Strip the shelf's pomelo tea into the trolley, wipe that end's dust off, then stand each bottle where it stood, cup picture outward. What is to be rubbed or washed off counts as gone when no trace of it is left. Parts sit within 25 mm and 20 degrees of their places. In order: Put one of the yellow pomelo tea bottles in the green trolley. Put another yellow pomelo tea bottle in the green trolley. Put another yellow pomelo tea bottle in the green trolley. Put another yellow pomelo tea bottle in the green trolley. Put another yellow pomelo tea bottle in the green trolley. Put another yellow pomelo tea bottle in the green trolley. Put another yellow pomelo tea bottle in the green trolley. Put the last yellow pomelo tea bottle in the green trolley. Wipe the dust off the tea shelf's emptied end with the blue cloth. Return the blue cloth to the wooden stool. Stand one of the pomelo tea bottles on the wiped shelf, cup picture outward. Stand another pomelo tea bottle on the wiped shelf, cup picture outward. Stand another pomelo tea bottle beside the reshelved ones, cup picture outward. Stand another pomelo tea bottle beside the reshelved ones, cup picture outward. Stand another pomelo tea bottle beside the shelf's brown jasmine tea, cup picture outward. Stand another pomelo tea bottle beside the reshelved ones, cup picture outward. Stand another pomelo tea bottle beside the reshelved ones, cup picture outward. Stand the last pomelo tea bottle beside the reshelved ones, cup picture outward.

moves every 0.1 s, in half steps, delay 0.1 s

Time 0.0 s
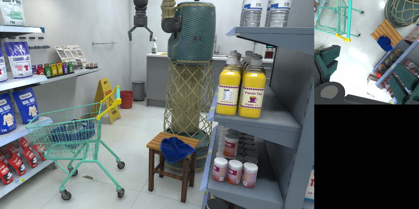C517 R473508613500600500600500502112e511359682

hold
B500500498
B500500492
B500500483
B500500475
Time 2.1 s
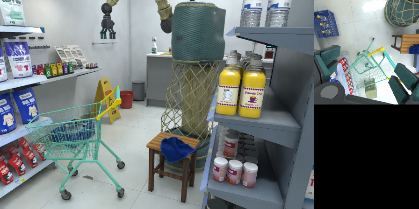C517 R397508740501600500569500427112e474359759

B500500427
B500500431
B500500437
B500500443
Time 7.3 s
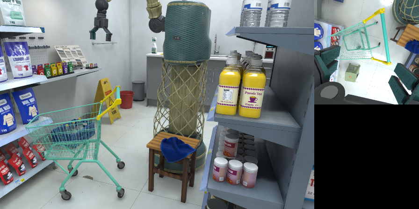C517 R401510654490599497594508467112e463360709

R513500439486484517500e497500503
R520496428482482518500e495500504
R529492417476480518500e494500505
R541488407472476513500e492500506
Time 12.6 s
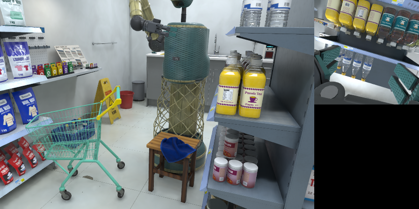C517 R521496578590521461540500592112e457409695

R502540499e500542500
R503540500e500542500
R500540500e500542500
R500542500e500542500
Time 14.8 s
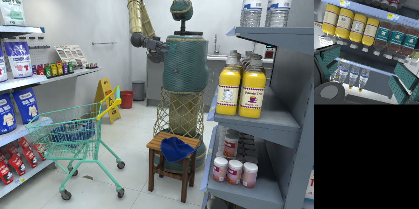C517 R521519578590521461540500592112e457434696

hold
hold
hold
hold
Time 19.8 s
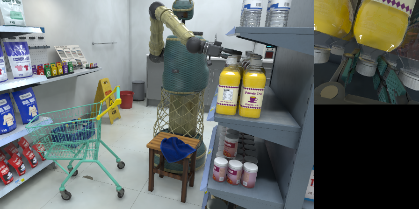C517 R603523543593520469531500595040e498459657

R494490500
R479486506
R465484515
R446484522
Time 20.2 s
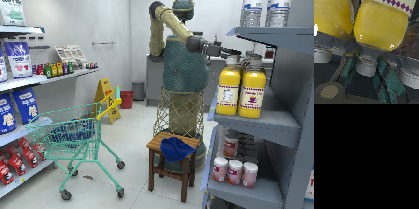C517 R600522544593522469532500595040e497456659

R430486525e442480522
R414490529
R403492532
R398490535
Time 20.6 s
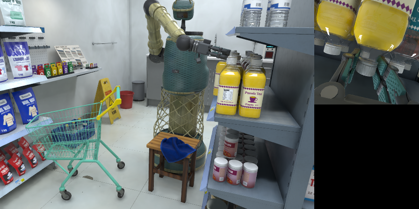C517 R584521550593522469532500595040e484451665

R398490535e429480535
R396492536501502502500e432478541
R396492536502504506500e449468549
R398490535504510515500e473454561
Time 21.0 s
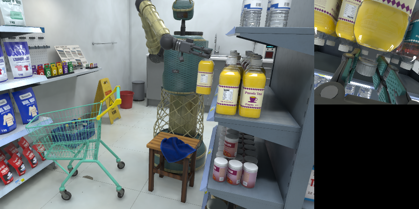C517 R561521557592523468533499594040e470445675

R395490534506516521500
R395490534509518525500
R395490534511520526500
R397492533513522526500e533446570
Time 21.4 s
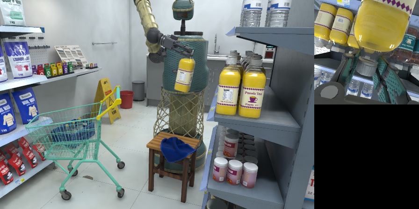C517 R538520564583539460544499590040e472432691

R397492533512522524500
R395494532514522523500
R395496532514522523500e556466547
R397496531514522523500e558472541
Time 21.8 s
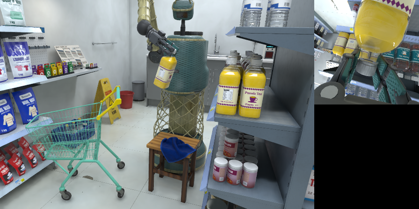C517 R515520571567557453558499581040e480423703

R395498532516524523500e562476531
R393500532518524522500e566482522
R395502532520524522500e567490511
R395502532522526519500e567496503
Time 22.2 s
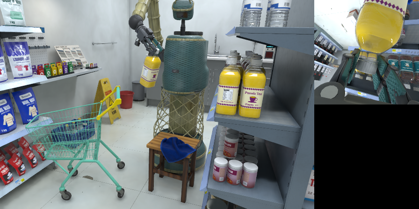C517 R495521577552569450570499572040e488420708

R395504532520528520500e561500494
R393506532519528518500e553504488
R393508532519528516500e544508480
R393510532518528512500e536512472
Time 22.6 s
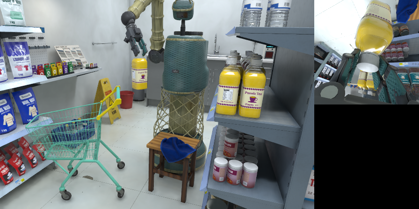C517 R469523585531582453584499554040e501420707

R394514530517530510500e529516468
R395516532517530510500e519518464
R397518531517532508500e515520461
R398520531516532506500e505522457
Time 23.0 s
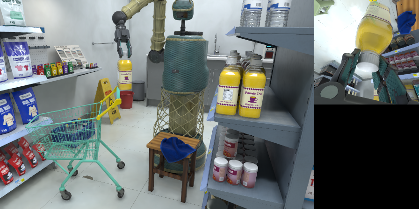C517 R446528592517589458594499535040e504423700

R398524531514530507500e499526455
R398526529514530505500e488528454
R398528529514528505500e477528452
R399528526514524505500e467530453
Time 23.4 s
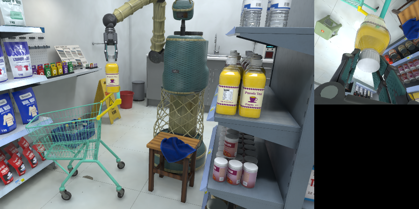C517 R424535598506594465599499513040e500429691

R399530526513522503500e461532452
R399530524511522501500e453536454
R401532524511520501500e445536456
R401534524511518501500e442538459
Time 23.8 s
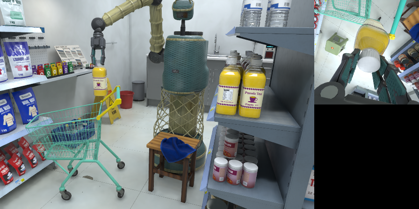C517 R402543603500596473600499497040e489436681

R402534521510516499500e436540461
R402534521510514499500e433544464
R402534521511514501500e433546466
R402536521509514502500e430548469
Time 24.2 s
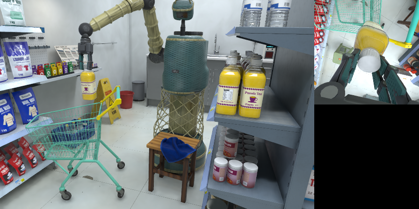C517 R381552608498598480599499485040e474445674

R404536521508512500500e426550472
R404536519508510498500e423556475
R404536519508510500500e424560477
R406538519508510500500e423562481
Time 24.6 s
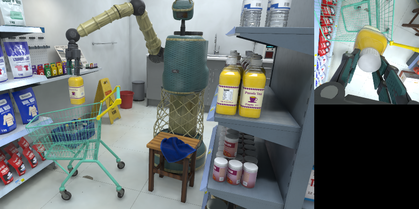C517 R362561611498599485597499478040e461454670

R408538518508510500500e420564486
R407538516508508500500e421572483
R405538517508506500500e431588475
R409538516506506498500
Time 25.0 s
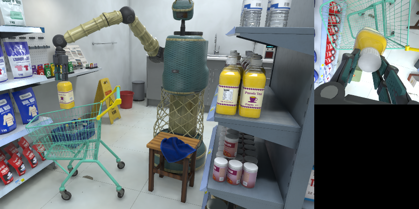C517 R338572615499600492595499470040e440474665

R413538515506506500500
R423536514506504500500
R439536510504504501500
R458532507
